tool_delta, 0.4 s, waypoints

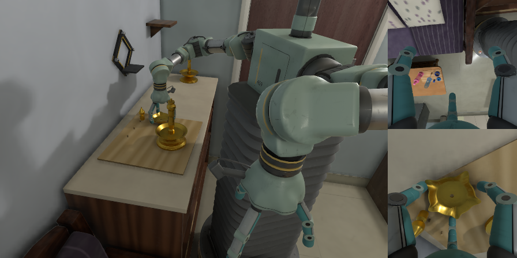R -138 594 1049, 0 100 0, 37 0 -93, 104, tips 0 -60 147, 52 30 147, -52 30 147. L 134 371 266, 0 100 0, -27 0 96, 142, tips 0 82 147, 71 -41 147, -71 -41 147. Base. Camera 624, 2 53 85, 100 -5 0

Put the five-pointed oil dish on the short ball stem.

R500500500500500500476t500512500i490494500m510494500 L500500500500500500500 B500500500
